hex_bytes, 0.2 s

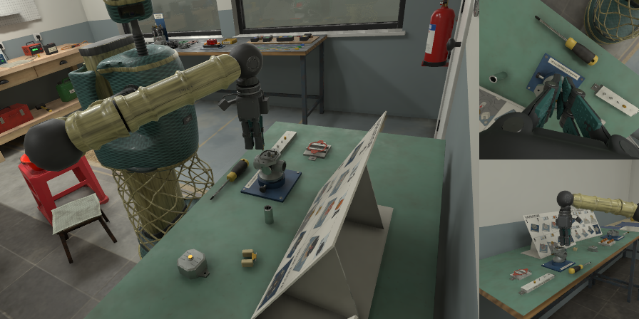R -15 433 809, -1 100 0, 24 0 97, 5. Camera 574, -7 51 86, 99 13 0

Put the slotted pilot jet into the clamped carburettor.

7E680482B8008007FFFFF
